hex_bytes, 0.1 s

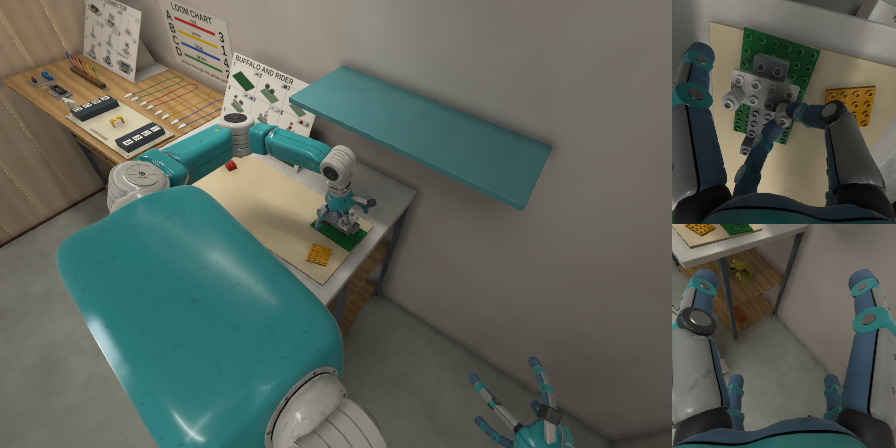R 332 598 140, -6 50 87, 89 42 -18, 126, tips 0 -73 123, 72 0 123, 0 72 123, -72 0 123. L 66 725 629, 12 99 5, 36 0 -93, 10, tips 0 12 122, 75 0 122, 0 -12 122, -76 0 121. Base. Camera 827, 5 76 64, 100 -7 0

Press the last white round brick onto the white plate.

800800800800800800000800800800800800800800800800800800800800800800800800800FFF800800800800800800800800800800800800800800800
